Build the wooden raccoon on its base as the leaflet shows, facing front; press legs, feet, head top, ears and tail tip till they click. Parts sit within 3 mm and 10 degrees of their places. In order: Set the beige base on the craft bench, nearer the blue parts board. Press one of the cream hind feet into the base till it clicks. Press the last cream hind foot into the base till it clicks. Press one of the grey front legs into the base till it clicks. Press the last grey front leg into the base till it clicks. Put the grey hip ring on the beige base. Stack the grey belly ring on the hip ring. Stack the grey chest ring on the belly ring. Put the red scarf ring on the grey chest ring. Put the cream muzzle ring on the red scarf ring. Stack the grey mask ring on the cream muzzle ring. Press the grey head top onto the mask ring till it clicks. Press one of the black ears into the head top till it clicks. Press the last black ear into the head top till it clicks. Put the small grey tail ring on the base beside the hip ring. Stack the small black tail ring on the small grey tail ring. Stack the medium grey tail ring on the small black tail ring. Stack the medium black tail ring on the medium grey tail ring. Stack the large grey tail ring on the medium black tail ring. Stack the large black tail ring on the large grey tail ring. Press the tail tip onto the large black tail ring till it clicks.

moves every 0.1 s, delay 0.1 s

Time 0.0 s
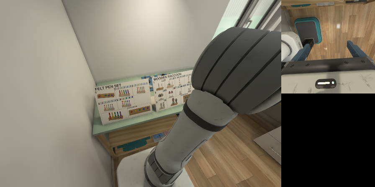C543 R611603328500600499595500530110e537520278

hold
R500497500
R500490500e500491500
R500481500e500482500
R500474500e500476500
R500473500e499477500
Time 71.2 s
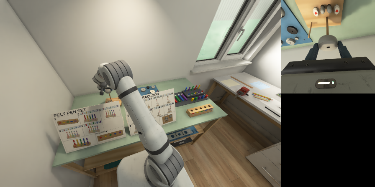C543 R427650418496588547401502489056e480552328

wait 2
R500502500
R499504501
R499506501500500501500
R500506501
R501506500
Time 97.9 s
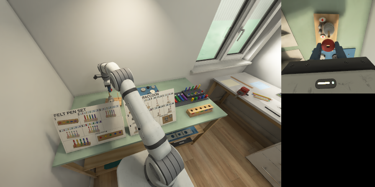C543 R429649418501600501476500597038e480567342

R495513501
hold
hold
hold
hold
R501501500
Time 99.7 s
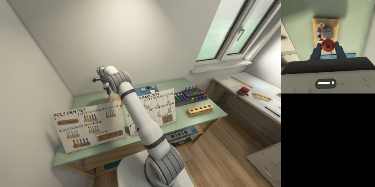C543 R427657418501600501475500597038e477573344

R501527500
R500530500
R500525500
R500517500500500500510
R500506500500500500508
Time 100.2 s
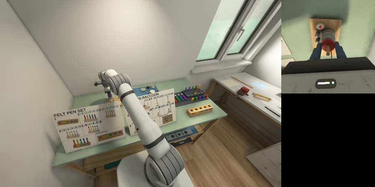C543 R427669417501600500475500597038e475577345

hold
hold
hold
hold
R501490500
R505481502500500500503
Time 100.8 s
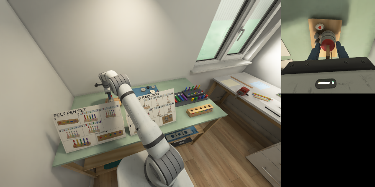C543 R427670418501600500475500597046e475578346

R522478507
R540486513500500500505
R555497518
R561504520
R563508521500499500500
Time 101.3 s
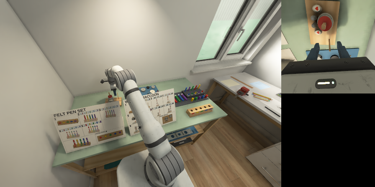C543 R443664423501600500475500597051e483571347

R564508521500499500505
R564508521
R564508521
R563509521
R563509521500500499505
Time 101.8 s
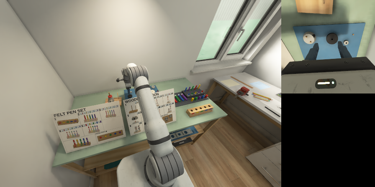C543 R478669434500600500474500597056e502570354

R563508521
R564508521
R564509521
R564509521500500500505
R563509521
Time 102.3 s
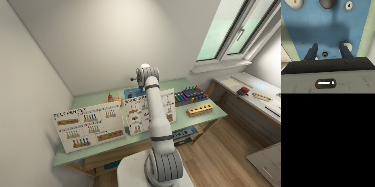C543 R507673443501600500474501597066e515574359

R563508521
R560511519
R554514517
R536519512
R519521507501499499503
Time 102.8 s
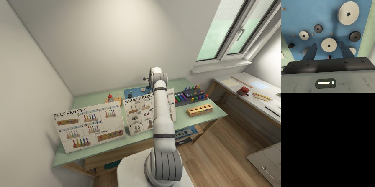C543 R538680453500600499474501597066e532589366

R505515502
hold
hold
hold
hold
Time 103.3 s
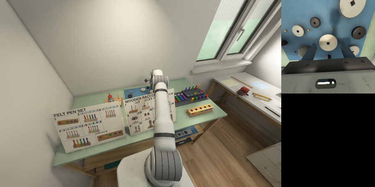C543 R539683454501600500473500596069e533591367

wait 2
R500505500500503500500
R500510500499505500500
R500513500499505500500
R500511500
R500507500
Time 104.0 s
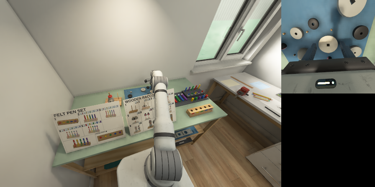C543 R539686454501600499478501598069e533594368

hold
R501500500
R500500499500500500478
hold
hold
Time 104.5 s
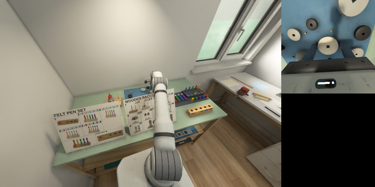C543 R539689454501600499479501598069e533595368

hold
hold
hold
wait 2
R500489500
R497477499500502500500
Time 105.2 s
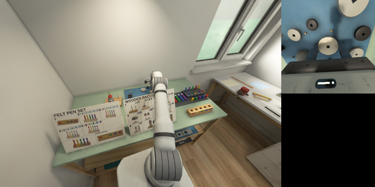C543 R539688454501600499479501598056e533595368

R482469494500508500500
R463470487500516501500
R447474483500522500500
R440478480500525500500
R437481478499526500500
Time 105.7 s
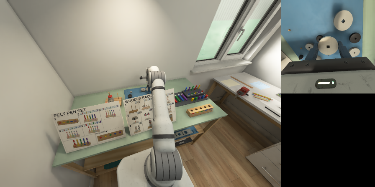C543 R520674448501600500507500600056e523579363

R436480478499527501500
R436480479500528501500
R436480479500528501500
R436481478499527500500
R437480478499527500500
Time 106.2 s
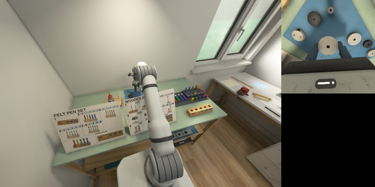C543 R488665438500600500551500586056e507569355

R437480479500527500500
R437480479500527501500
R436481479500527501500
R436481479500527501500
R437481478500527500500
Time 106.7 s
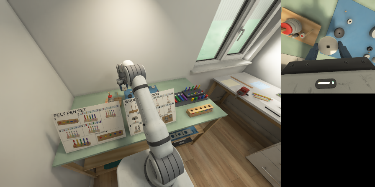C543 R457655427500600500585500553056e492565347

R437481478499527500500
R439483479499526500500
R444488481500524500500
R461501487500517500500
R479513493500509501500
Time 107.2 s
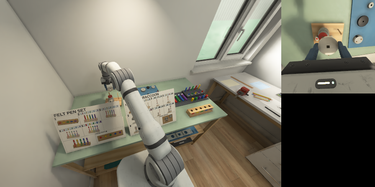C543 R430648419501600500599499517056e481568343

R494514498
R499506500500501501500
hold
hold
hold
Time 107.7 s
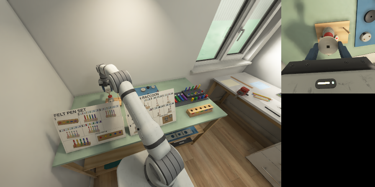C543 R427652418500600500599500512056e477571343

hold
hold
R501502499500499500500
R501504499500498500500
R500506499500498499500
R500506500
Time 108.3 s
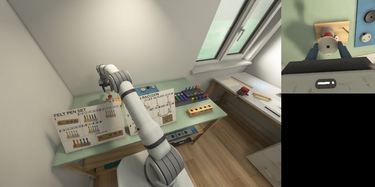C543 R427653418500600500599500513056e478571343

R500506500
R500505500
hold
hold
hold
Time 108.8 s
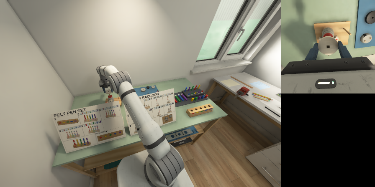C543 R427656418501600500599499514056e477572344

hold
R500506500
R501514500
R501522500
R501524500
R501520500
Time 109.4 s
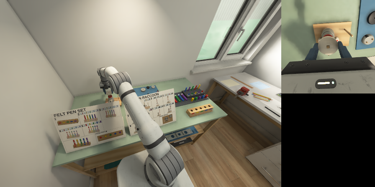C543 R427661418500600500599500514056e477574344

R501514500500500500510
R501506500500500500509
hold
R500500500
hold
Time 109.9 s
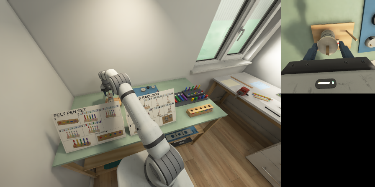C543 R427667418500600500599500514065e476576345

hold
hold
R501488500
R503476501500499500500
R511463506501497501500
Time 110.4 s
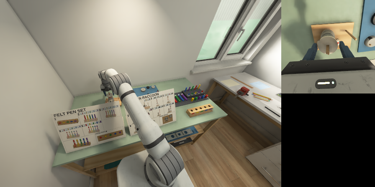C543 R427664418500600500599500514065e476576345

R521460511502494501500
R535472519503490501500
R545490524504487500500
R553508529504485501500
R555516531504484501500
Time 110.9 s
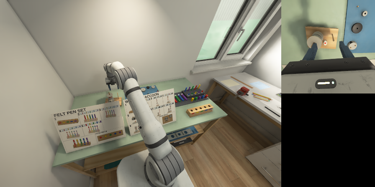C543 R445653427498600505595500532065e487566346

R557520532504484502500
R558520532505484502503
R559520532505484502500
R558520531505483502500
R557520531504483502500
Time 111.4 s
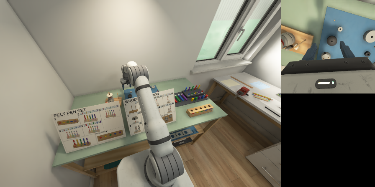C543 R474663443493599511582500557068e502569354

R557519532504483503500
R558520531504484503500
R557520531504484503500
R554521529504485503500
R548523527503486503500
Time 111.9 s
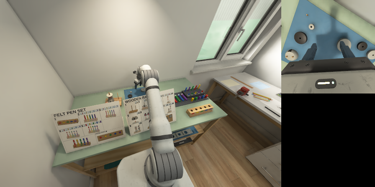C543 R500672457485598513565500576068e515579362

R533525518502490502500
R517525509
R505515502501499500500
R501505500
R500500500
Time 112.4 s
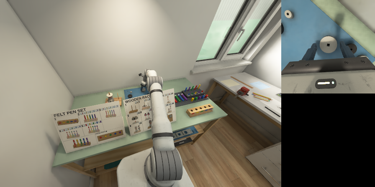C543 R512682463481597513555500583068e524593368

hold
hold
hold
R500505500500502500500
R500512500500504500500
R500517500500504500500
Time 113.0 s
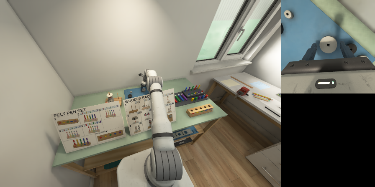C543 R511683463481597513556500583068e524594368

R500515500
R500509500
hold
hold
R501499500500500500480
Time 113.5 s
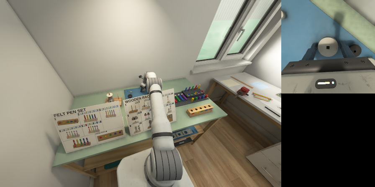C543 R511689463482597514559500581068e524597369

hold
R500500500
hold
hold
hold
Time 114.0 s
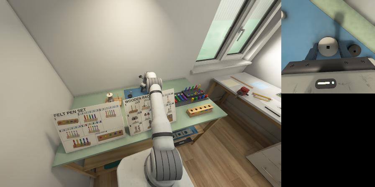C543 R511689463482597514559500581056e524597369

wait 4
R500501499
hold
hold
hold
R500490500
R497479498500502500500
R485469492500512500500
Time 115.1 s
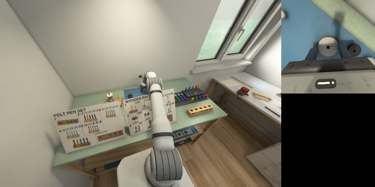C543 R511687463481597514559500581056e524596368

R471469483500523500500
R459472478500531500500
R455477475500534500500
R454480474499536500500
R454481474499536500500
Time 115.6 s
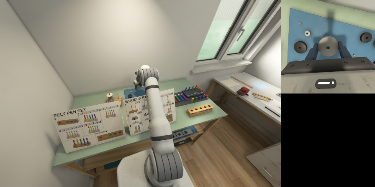C543 R495674454489597521588499547056e515576361

R454481474500536500500
R454481474500536500500
R454481474500537501500
R454481474500537501500
R454481475500537500500
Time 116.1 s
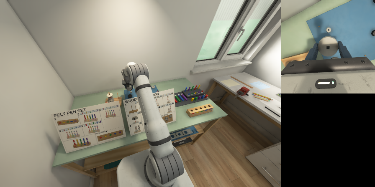C543 R472664441504597524599500487056e499565350

R453481474500536500500
R453482474499536500500
R454482474500537500500
R454482474500537500500
R454482474500536500500
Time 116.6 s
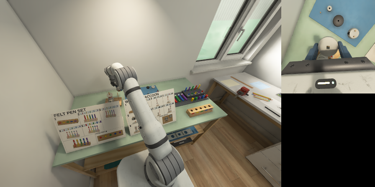C543 R446654427519597517568500426056e482567343

R454482474499536500500
R457487476499534500500
R469501482500525500500
R483514490500514500500
R495514497
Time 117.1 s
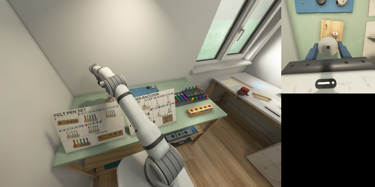C543 R429650418524597507527500404056e472576342

hold
hold
R500499499
hold
R500501500
R499503500500499500500
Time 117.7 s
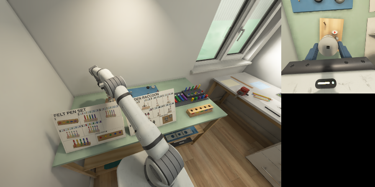C543 R428653418524597506525500403056e470579342

R499505500500498501500
R499506500
R501505500
R501504500
hold
